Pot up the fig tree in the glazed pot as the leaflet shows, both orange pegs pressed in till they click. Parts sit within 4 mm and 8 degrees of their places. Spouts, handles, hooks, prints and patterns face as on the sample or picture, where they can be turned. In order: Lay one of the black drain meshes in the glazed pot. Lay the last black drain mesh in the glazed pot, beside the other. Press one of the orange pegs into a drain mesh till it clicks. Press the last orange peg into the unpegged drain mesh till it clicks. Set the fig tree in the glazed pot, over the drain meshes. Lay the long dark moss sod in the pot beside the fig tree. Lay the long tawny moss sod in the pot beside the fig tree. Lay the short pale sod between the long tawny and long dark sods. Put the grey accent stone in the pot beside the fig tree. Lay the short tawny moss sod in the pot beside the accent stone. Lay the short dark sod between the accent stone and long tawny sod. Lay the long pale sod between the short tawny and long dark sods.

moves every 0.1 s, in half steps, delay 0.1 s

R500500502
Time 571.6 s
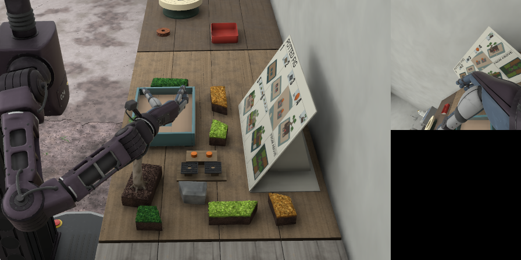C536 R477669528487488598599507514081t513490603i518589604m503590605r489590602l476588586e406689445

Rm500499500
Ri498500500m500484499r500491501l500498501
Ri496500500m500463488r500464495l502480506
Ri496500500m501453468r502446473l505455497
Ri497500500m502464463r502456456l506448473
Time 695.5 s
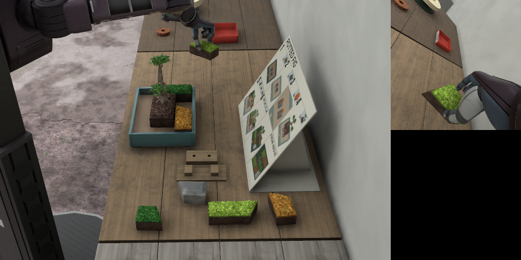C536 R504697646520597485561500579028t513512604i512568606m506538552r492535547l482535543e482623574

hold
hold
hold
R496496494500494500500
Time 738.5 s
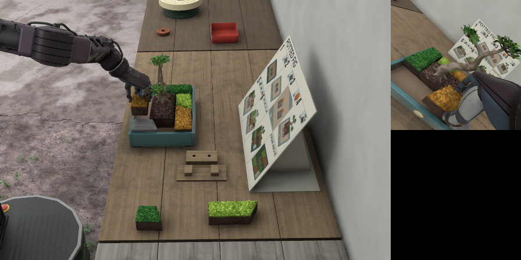C536 R454707578500600500600500500030t512509604i512564605m505538553r491536547l482535543e414632520

hold
R498500500
R500504502498502498500
R502510502
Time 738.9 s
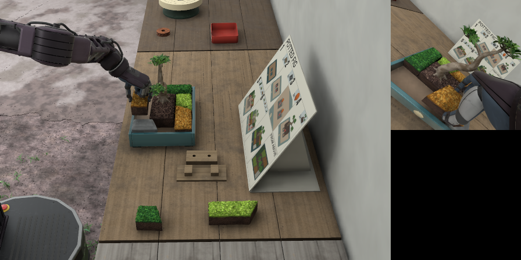C536 R454707578500600500600500500030t512509604i512564605m505538553r491536547l482535543e414632520

R502516502
R502520502498500500500
R500522502
R498520502
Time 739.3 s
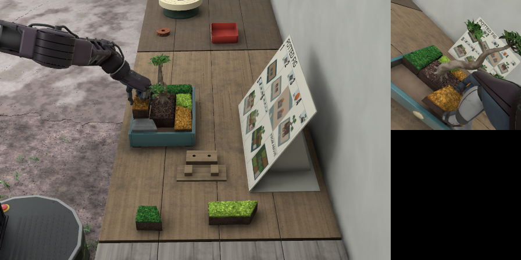C536 R455710578500600499600500499030t512509604i512564605m505538553r491536547l482535543e414634521

R498516500
R498512500
R498508500
Rt502516498l500500499
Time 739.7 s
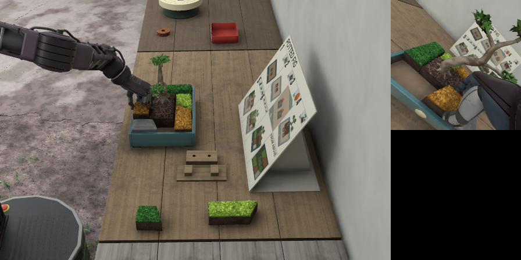C536 R455714578500600498600500499030t512509604i512564605m505538553r491536547l482535543e414637522

hold
hold
R498498502t500508499i501492499
Rt499500500i500499500l500500501
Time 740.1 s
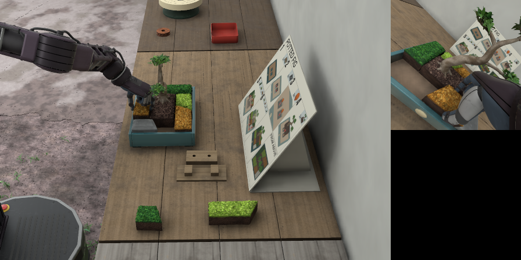C536 R455715578500600499600500499030t513509604i512564605m505538553r491536547l482535542e413637522

Rt499498500i500502500
Rt500498500i500503500
hold
Rt500501500i500503500m500499502r500500501l501500501
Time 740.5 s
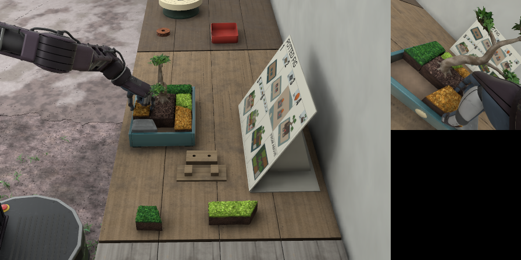C536 R455715578500600499600500499033t512507604i512567605m505538553r491536547l481535543e413637522

R498496502m500499505r500498505l501499503
R498490502t500502500m500498506r500499504l500499503
R498482500m500499506l500500503
R498472500m500500505r500498503l500500502e502480494
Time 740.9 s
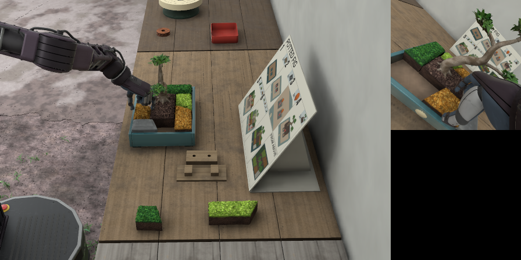C536 R455714578500600499600500499033t513507604i512569605m505537557r491534550l482534546e414637522

R498470502r500498503e504476500
R498476502l500500501
R498484502l500500501
Rm500500501r500501501l500500501
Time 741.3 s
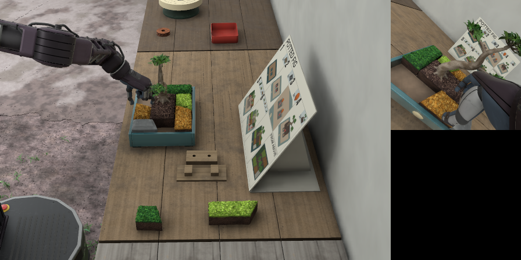C536 R455709578500600498600500499032t513508604i512570605m505536562r492533553l481534548e414633521

Rr500501502l501499502
Rr500501501
Rr500501501
R496500500t500495500i500506500
R492498492502504502500t500491500i500509500
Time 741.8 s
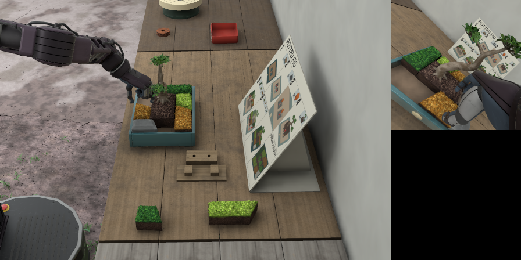C536 R455708578500600499600500499032t513508604i512570605m505536563r492534555l482533550e414632521

R487498480506510504500t500492500i500508500
R476498461510518506500
R466498439516528509500
R459496420520536509500
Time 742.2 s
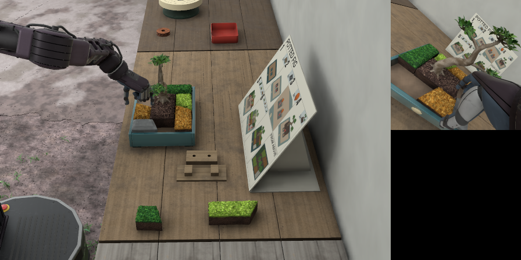C536 R452708574498600502600502493045t513500604i512578605m505536563r492534555l482533550e412633516

R460494405522542509500e452498408
R470496399520546505500e449496414
R484496397518548501500e445498420
R500498394514550495500e445502430
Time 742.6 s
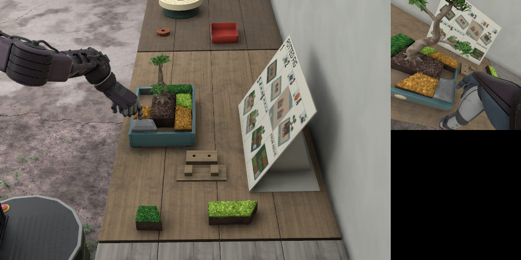C536 R445707556495598518593511466046t513499604i512579605m505536563r492534555l482533550e403632498

R512496391510552494500e450498442
R520496393506552492500
R520498391506552492500
R520498391504550492500
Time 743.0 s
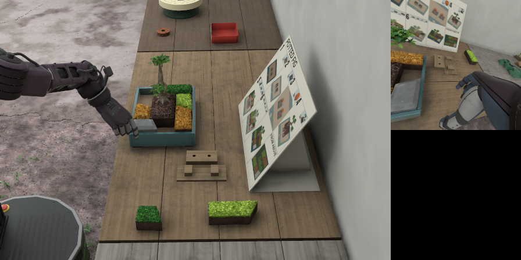C536 R447707534507596526576512436046t513499604i512579605m505536563r492534555l482533550e393633486

R520498391504552490500
R520502395502550490500e479496483
R522508397500550488500
R524516399498548488500
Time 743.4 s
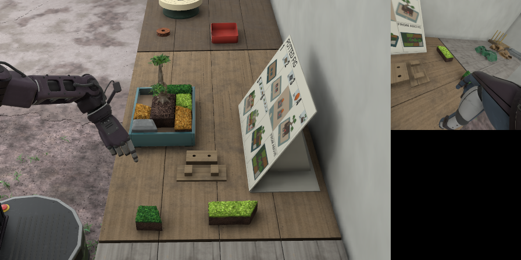C536 R451707515521595525554510416046t513499604i512579605m505536563r492534555l482533550e386633480

R524528401496548490500
R526534405494546492500
R527540409492542492500
R523538421492536492500
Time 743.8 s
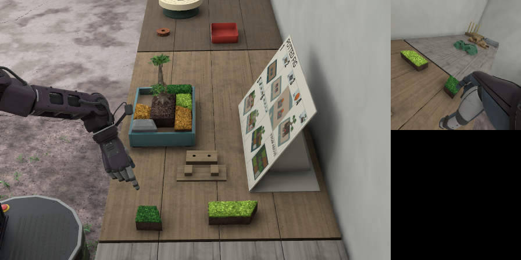C536 R457712491535593512519506402046t513499604i512579605m505536563r492534555l482533550e386636481

R520532435492532492500e527522529
R514522455494524496500e521516525
R509512474496514498500e515512517
R504506488498506498500
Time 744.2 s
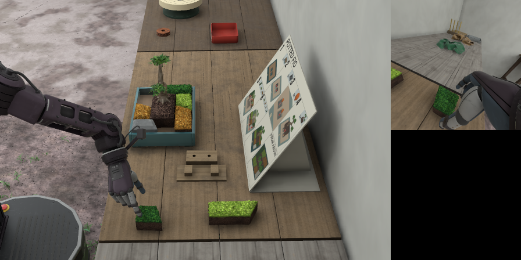C536 R462719476540592499497501400046t513499604i512579605m505536563r492534555l482533550e391641486

R500502496
hold
hold
hold
R498502502
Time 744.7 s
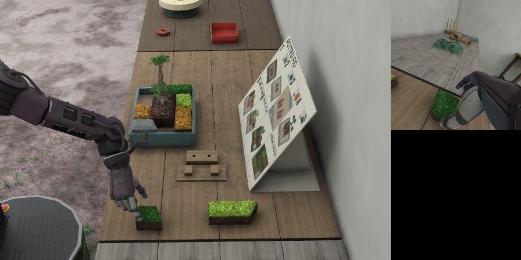C536 R463720474541591498494500400046t513499604i512579605m505536563r492534555l482533550e392642487

R498506502
R498512502
R498518502
R498522502
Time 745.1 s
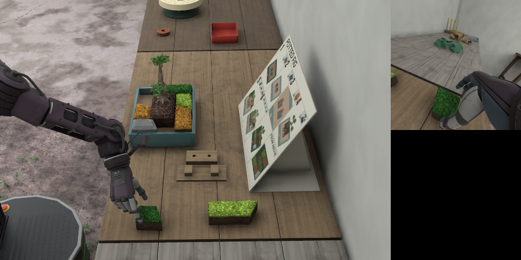C536 R462722475541591498495500400046t513499604i512579605m505536563r492534555l482533550e392643488

R496522502
R496516502
R498510502
hold
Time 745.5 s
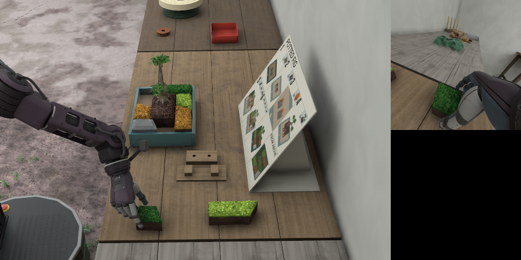C536 R462726475541591498495500400046t513499604i512579605m505536563r492534555l482533550e393645489

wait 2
Rt500505500i500495500
hold
Rt500505500i500495500
Rt500504500i500495500
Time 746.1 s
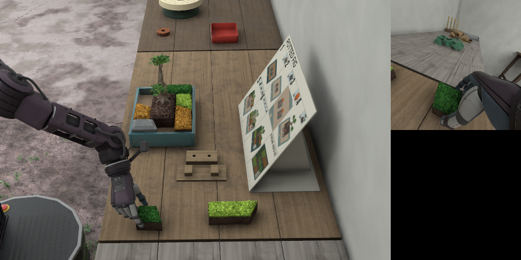C536 R462726475541591498495500400039t513503604i512574605m505536563r492534555l482533550e393646490

Rt500504500i500495500
Rt500504500i500495500
Rt500504500i500495500
Rt500504500
Rt501512500i502487499m500500498r500500498l500500498
Rt501520498i502480497m500500497
Rt501521497i502479496r500500497
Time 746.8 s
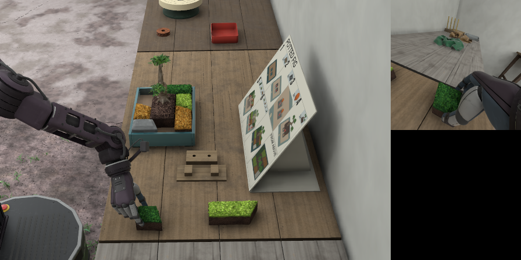C536 R462726475541591498495500400032t513508605i513568605m505537562r492534554l482533549e393646490

Rt501523496i502478495m500500497l501500498
Rm500500497r500500498
Rr500500498l501501498
Rm500500497r500500498l500500498
hold
R498496502m500500497r500500498l500500498
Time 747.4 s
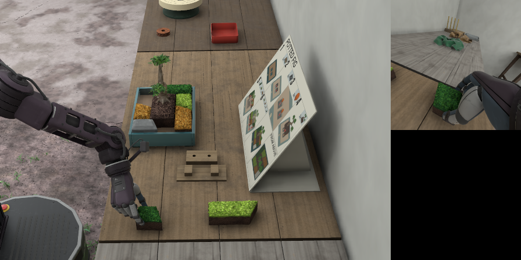C536 R462726475541591498495500400029t513510605i513567605m505537556r492534551l482534545e393646490

R498492502
R496482502
R494470502500496500500m500501499r500501498l500501499
R490452502500490500500
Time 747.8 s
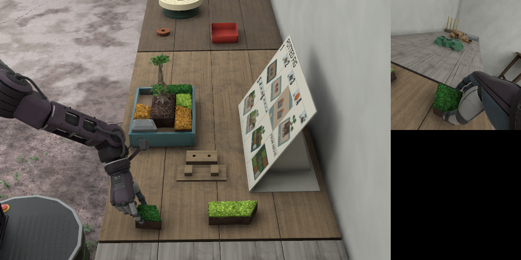C536 R462724475541591498495500400029t512510605i513567605m505537554r492534549l482534544e393645489

R486434503500484500500
R480418505500478498500
R476404505500472498500e444444446
R474398505502470498500
